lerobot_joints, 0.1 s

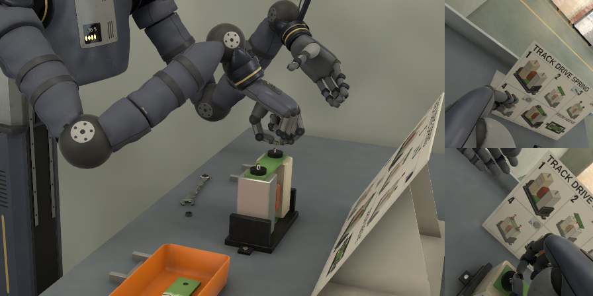R joints 48 12 -47 103 25 -94 35, 555 -3 155, -1 0 -100, 95 32 -1, 2, tips 18 34 106, 19 58 108, 6 45 62, -10 43 56, -22 42 50. L joints 27 14 -2 118 40 -87 88, 578 125 264, 27 -90 -33, -80 -40 44, 96, tips 15 12 123, 21 -106 124, 4 -106 125, -13 -107 122, -28 -104 102. Torso joints 722. Base. Camera 1103 -1195 585, -46 83 -32, 87 50 3
{"right_j1.pos": 48.1, "right_j2.pos": 12.2, "right_j3.pos": -47.1, "right_j4.pos": 102.5, "right_j5.pos": 25.3, "right_j6.pos": -93.6, "right_j7.pos": 35.3, "right_grip.pos": 3, "right_thumb_x.pos": 17.9, "right_thumb_y.pos": 33.9, "right_thumb_z.pos": 106.0, "right_index_x.pos": 18.9, "right_index_y.pos": 57.7, "right_index_z.pos": 107.9, "right_middle_x.pos": 6.5, "right_middle_y.pos": 45.0, "right_middle_z.pos": 62.2, "right_ring_x.pos": -9.9, "right_ring_y.pos": 42.7, "right_ring_z.pos": 55.9, "right_little_x.pos": -21.9, "right_little_y.pos": 41.9, "right_little_z.pos": 50.4, "left_j1.pos": 27.1, "left_j2.pos": 13.6, "left_j3.pos": -2.2, "left_j4.pos": 117.6, "left_j5.pos": 39.7, "left_j6.pos": -86.5, "left_j7.pos": 87.9, "left_grip.pos": 100, "left_thumb_x.pos": 15.0, "left_thumb_y.pos": 12.0, "left_thumb_z.pos": 123.1, "left_index_x.pos": 21.1, "left_index_y.pos": -105.6, "left_index_z.pos": 124.2, "left_middle_x.pos": 4.0, "left_middle_y.pos": -106.2, "left_middle_z.pos": 125.3, "left_ring_x.pos": -12.6, "left_ring_y.pos": -106.9, "left_ring_z.pos": 121.5, "left_little_x.pos": -28.2, "left_little_y.pos": -104.4, "left_little_z.pos": 102.2, "t1.pos": 722.2, "forward.pos": 0.0, "left.pos": 0.0, "turn_left.pos": 0.0}

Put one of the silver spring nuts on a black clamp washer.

{"right_j1.pos": 47.9, "right_j2.pos": 12.3, "right_j3.pos": -47.3, "right_j4.pos": 102.5, "right_j5.pos": 25.1, "right_j6.pos": -93.1, "right_j7.pos": 35.4, "right_grip.pos": 0, "right_thumb_x.pos": 18.1, "right_thumb_y.pos": 37.9, "right_thumb_z.pos": 104.0, "right_index_x.pos": 19.7, "right_index_y.pos": 52.7, "right_index_z.pos": 105.1, "right_middle_x.pos": 6.5, "right_middle_y.pos": 44.2, "right_middle_z.pos": 63.0, "right_ring_x.pos": -10.0, "right_ring_y.pos": 43.0, "right_ring_z.pos": 55.8, "right_little_x.pos": -21.6, "right_little_y.pos": 41.9, "right_little_z.pos": 50.3, "left_j1.pos": 27.2, "left_j2.pos": 13.6, "left_j3.pos": -2.2, "left_j4.pos": 117.5, "left_j5.pos": 39.8, "left_j6.pos": -86.6, "left_j7.pos": 87.9, "left_grip.pos": 100, "left_thumb_x.pos": 15.0, "left_thumb_y.pos": 11.9, "left_thumb_z.pos": 123.1, "left_index_x.pos": 21.1, "left_index_y.pos": -105.6, "left_index_z.pos": 124.2, "left_middle_x.pos": 4.0, "left_middle_y.pos": -106.2, "left_middle_z.pos": 125.3, "left_ring_x.pos": -12.6, "left_ring_y.pos": -106.9, "left_ring_z.pos": 121.5, "left_little_x.pos": -28.2, "left_little_y.pos": -104.4, "left_little_z.pos": 102.2, "t1.pos": 721.7, "forward.pos": 0.0, "left.pos": 0.0, "turn_left.pos": 0.0}
